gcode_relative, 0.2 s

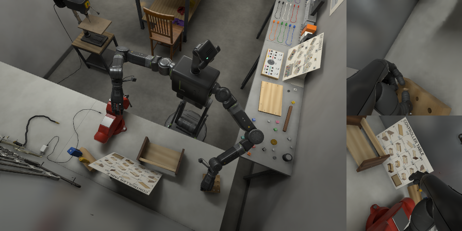R 396 -331 331, 10 -14 -99, 82 57 0, 96, tips 15 -31 112, 21 124 112, 4 124 114, -12 124 110, -29 120 89. L 523 420 33, 11 25 -96, -99 8 -9, 5, tips 18 -33 107, 18 -62 108, 6 -43 74, -10 -40 66, -22 -39 59. Base. Camera 682 257 1380, -34 -22 -91, -52 86 -1

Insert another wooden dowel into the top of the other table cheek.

T2 G91 G1 X0.2 Y0.5 Z-2.7 A0.0 B0.0 C0.0 S4.8
